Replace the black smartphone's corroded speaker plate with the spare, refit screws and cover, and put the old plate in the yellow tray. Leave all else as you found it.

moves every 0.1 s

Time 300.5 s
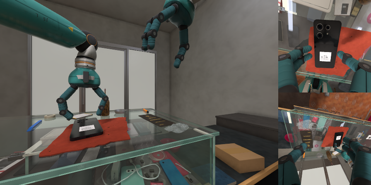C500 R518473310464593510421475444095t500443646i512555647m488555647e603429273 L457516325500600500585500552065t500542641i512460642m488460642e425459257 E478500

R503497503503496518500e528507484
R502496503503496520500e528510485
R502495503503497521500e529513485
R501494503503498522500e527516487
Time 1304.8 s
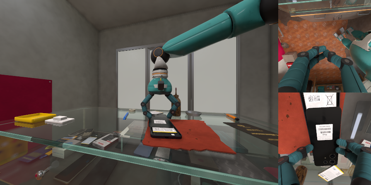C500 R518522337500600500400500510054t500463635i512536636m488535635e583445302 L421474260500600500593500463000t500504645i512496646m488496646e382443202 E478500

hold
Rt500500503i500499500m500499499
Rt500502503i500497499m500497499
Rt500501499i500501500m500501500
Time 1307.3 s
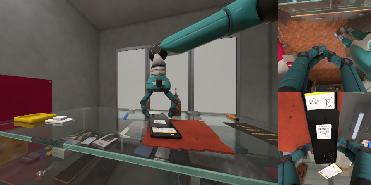C500 R518520336502600500401502510067t500458642i512541643m488542643e582444302 L421474260500600500593500463000t500504645i512496646m488496646e382444202 E478500

R500503500
R500506500
R500507500
R500506500
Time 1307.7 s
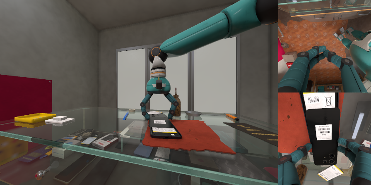C500 R518522336502600500400502510066t500458642i512541643m488542643e582445302 L421474260500600500593500463000t500504645i512496646m488496646e382444202 E478500

R500504500
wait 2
R500503500t500500501
hold
Rm500499501
hold
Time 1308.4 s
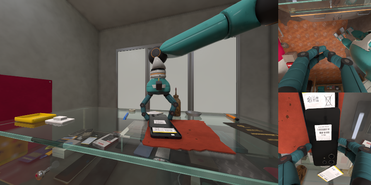C500 R517522337502600500400502510067t500457642i512542643m488542643e581445303 L421474260500600500593500463000t500504645i512496646m488496646e382444202 E478500

hold
Rt500505494m500499500
Rt500505493
Rt500505494
Rt500503496
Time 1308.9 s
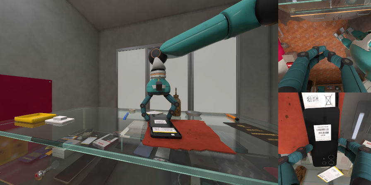C500 R518523336502600500400502510063t500462636i512542643m488542643e581445303 L421474260500600500593500463000t500504645i512496646m488496646e382444202 E478500

Rt500502503i500497500m500497500
Rt500503504i500493499m500494499
Rt500507503i500490499m500491499
Ri500492499
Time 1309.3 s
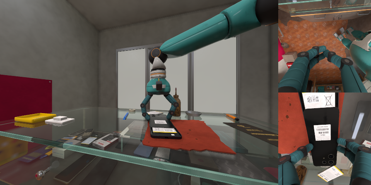C500 R518523337502600500400502510060t500462639i512539642m488539643e582445303 L421474260500600500593500463000t500504645i512496646m488496646e382444202 E478500

Rt500509499
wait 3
R500501500
R500500500
R500499500
R500498500
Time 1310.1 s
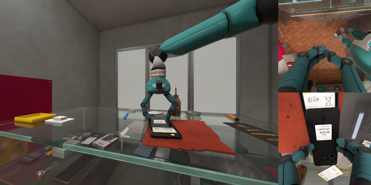C500 R518522336502600500400502510055t500465639i512537642m488537642e582445303 L421474260500600500593500463000t500504645i512496646m488496646e382444202 E478500

R500499500
hold
hold
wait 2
R500500498500499501500
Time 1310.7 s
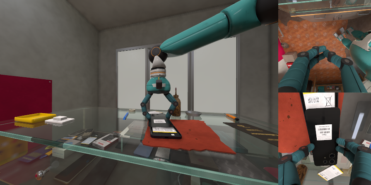C500 R518522336502600500400502510055t500465639i512537642m488537642e582445302 L421474260500600500593500463000t500504645i512496646m488496646e382443202 E478500

R500499496500498502500
R500499493
R500499491
R500500490500500501500
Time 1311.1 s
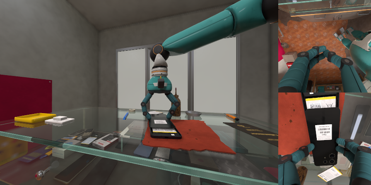C500 R518521333500600500400500508055t500465639i512537642m488537642e584444302 L421474260500600500593500463000t500504645i512496646m488496646e382444202 E478500

R500500489
R500500488
R500500489500499500500
R500500489e503494496
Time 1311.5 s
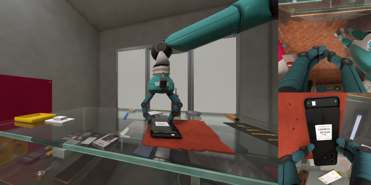C500 R518521328500600500400500507055t500465639i512537642m488537643e586444301 L421474260500600500593500463000t500504645i512496646m488496646e382444202 E478500

R499500489t500505499i500495499
R499500489500500501500
R500501489
R500500493
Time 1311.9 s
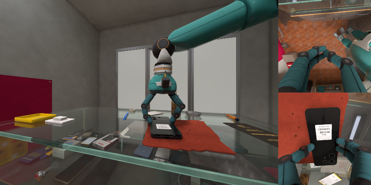C500 R518521324499600500400499507055t500465639i512537642m488537642e587442299 L421474260500600500593500463000t500504645i512496646m488496646e382444202 E478500

hold
hold
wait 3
R500501499500499500500
R500502499
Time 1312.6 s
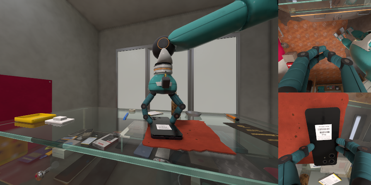C500 R518522323499600500400499506055t500465639i512537642m488537642e587442299 L421474260500600500593500463000t500504645i512496646m488496646e382444202 E478500

R500502500
R500503500
R500503500
R500504500
R500505500
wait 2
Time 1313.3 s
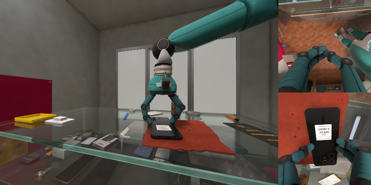C500 R517522323498600501400498506055t500464639i512537642m488536642e587443300 L421474260500600500593500463000t500504645i512496646m488496646e382444202 E478500

R501505500
hold
hold
R501504500
R501503500
R501502500
hold
R500501500
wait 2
Rt500503500i500498500m500498500
Rt500500499i500499500m500499500
Rt500498502i500502502m500502502
Rt500497505i500503505m500503505
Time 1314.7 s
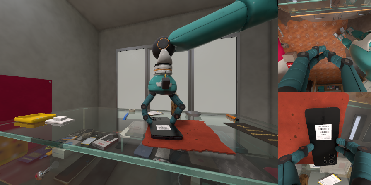C500 R517522323499600500400499506055t500464639i512537642m488537643e587443300 L421474260500600500593500463000t500504645i512496646m488496646e382444202 E478500

Rt500496506i500505505m500505505
R501503500t500489505i500510503m500510503
Rt500485503i500512501m500513501
Rt500482502i500508500m500508500
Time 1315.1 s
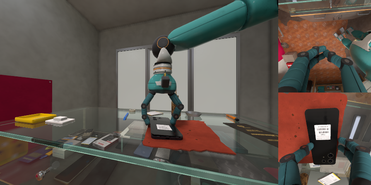C500 R517521323499600500400499506069t500459645i512546647m488545647e587442300 L421474260500600500593500463000t500504645i512496646m488496646e383444202 E478500

Rt500483501i500503500
Rt500483500
Rt500491499
Rt500503499
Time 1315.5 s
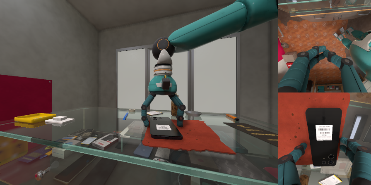C500 R518522323499600500400499506089t500442646i512549647m488549647e587443300 L421474260500600500593500463000t500504645i512496646m488496646e382444202 E478500

Rt500507500
Rt500506500
hold
hold
Rt500501500
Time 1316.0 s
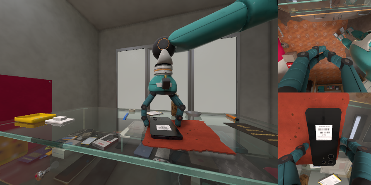C500 R518522323499600500400499506082t500449645i512549647m488549647e588443300 L421474260500600500593500463000t500504645i512496646m488496646e382444202 E478500

hold
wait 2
R500495500
R500489500
R500486500
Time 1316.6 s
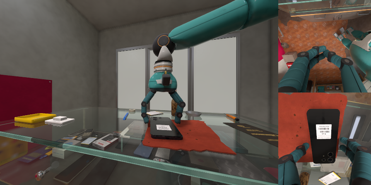C500 R518519323499600500400499506082t500450645i512549647m488549647e588442299 L421474260500600500593500463000t500504645i512496646m488496646e382444202 E478500

R500488500
R499493500
hold
R500500500
hold
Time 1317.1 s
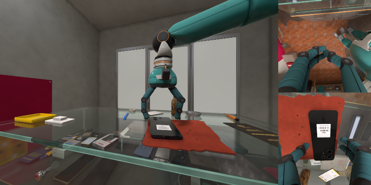C500 R518516323499600500400499506082t500450645i512549647m488549647e588441298 L421474260500600500593500463000t500504645i512496646m488496646e382444202 E478500

hold
R500504500500501500500t500508497i500493497m500493497
R501507500500502499500t500512492i500489492m500489492
R501509499500502499500t500510491i500488488m500488488
R501508500500502499500t500509490i500488487m500488487
